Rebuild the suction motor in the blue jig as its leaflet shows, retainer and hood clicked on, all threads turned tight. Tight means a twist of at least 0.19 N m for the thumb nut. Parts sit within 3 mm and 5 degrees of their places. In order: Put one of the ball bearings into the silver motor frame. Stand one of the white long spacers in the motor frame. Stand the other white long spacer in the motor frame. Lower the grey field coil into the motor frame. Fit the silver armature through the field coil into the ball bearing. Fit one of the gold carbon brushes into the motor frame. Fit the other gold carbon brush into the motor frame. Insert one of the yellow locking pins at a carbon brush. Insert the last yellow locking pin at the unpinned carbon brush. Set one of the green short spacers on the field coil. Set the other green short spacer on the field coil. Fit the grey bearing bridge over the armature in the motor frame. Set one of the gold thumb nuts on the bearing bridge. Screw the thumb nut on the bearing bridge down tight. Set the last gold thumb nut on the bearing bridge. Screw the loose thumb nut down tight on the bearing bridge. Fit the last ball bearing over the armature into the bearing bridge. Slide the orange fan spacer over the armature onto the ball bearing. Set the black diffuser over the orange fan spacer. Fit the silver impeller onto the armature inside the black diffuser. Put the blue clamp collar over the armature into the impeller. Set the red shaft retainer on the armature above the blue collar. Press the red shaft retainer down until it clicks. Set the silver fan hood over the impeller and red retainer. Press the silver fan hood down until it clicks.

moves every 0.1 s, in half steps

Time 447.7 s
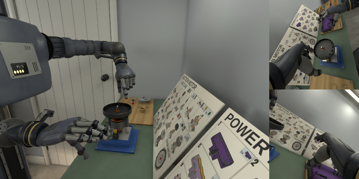C516 R472563331577564502564424489096t515488623i521606624m504606625r487607622l472604602e346569305 L486547400500600498460502592050t515496623i515406626m506457574r490460566l479461560e445495495

L527520582500490500500t500488485i500511491
L531530593500486500500t500491487i500512484
L531534596500484500500t500495499i500504498m500500499
L531536596502482501500t500500499i500501497m501500500
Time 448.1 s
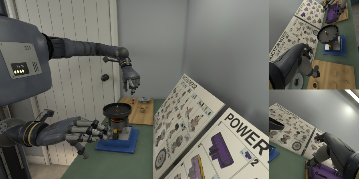C516 R472563331577564502564424489096t515488623i521606624m504606625r487607622l472604602e346569305 L492554420500600498451502587033t515486613i515418616m506457574r490460566l479461560e433497502

L531536596502482501500t498500497i500501496
L532536594501480498500t500501496i500501495
L532536594501480498500t500500498i500501496
L530536595502480501500t501500499m499500500
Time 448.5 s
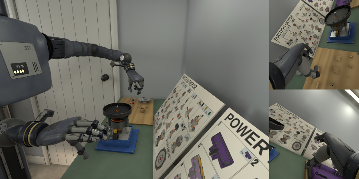C516 R472563331577564502564424489096t515488623i521606624m504606625r487607622l472604602e346569305 L499561440500600499439501579032t515486609i515420610m507457574r490460566l479461560e423498506

L530536595502480501500
L532536594501478498500
L532536594501478498500
L531534596502480501500
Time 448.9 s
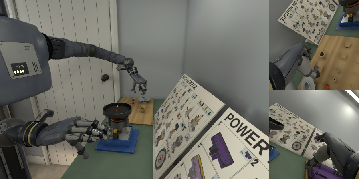C516 R472563331577564502564424489096t515488623i521606624m504606625r487607622l472604602e346569305 L505569460500600499427501569032t515486609i515421609m506457574r490460566l479461560e419499507

L530536595502482501500
L531536593501482498500
L532536594501484498500e517502498
L532534592502486501500
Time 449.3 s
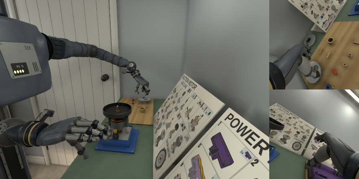C516 R472563331577564502564424489096t515488623i521606624m504606625r487607622l472604602e346569305 L512577481500600500419500559032t515486609i515421609m506457574r490460566l479461560e421500507

L530530585500488500500
L521526567500490500500
L516518548501494498500
L507508523
